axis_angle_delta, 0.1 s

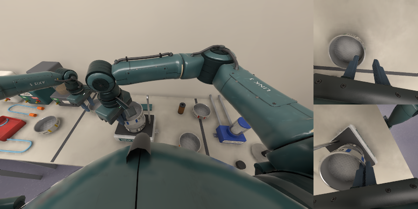R 339 99 191, 0 0 -100, -84 55 0, 4. L 533 332 77, -1 0 -100, -95 32 1, 36. Base. Head -7 50. Camera 106 -9 552, 64 -8 -77, -12 -99 0

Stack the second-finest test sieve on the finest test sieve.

right position: 1.2 -0.3 0.2; rotation: 0.01 -1.00 0.05 0.4; gripper: 0.0
left position: 0.0 0.0 0.0
base: 0.0 0.0 0.0
head: -0.1 0.0
